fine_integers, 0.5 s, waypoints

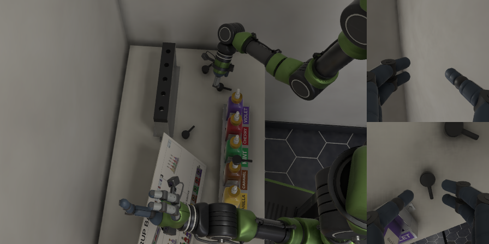R 435 -369 88, -1 -6 -100, -15 -99 6, 40, tips 0 -29 145, 12 28 146, -12 28 146. L 461 321 736, 45 12 88, 85 23 -47, 50, tips 0 34 146, 12 -33 147, -12 -33 147. Base. Camera 311 484 1548, 13 -39 -91, -96 -29 -1
43461,-36921,8797,30753,-2321,-77,3979,0,-2917,14527,1151,2774,14632,-1151,2770,14643,46051,32101,73563,-4168,3212,-12813,4982,0,3384,14552,1151,-3310,14652,-1152,-3304,14691,0,0,0

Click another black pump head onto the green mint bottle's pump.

43444,-36808,2613,30821,-2286,-33,3936,0,-2866,14532,1152,2807,14613,-1151,2840,14623,46029,32138,73561,-4173,3191,-12815,5114,0,3411,14556,1152,-3327,14669,-1151,-3353,14692,9,-1,1
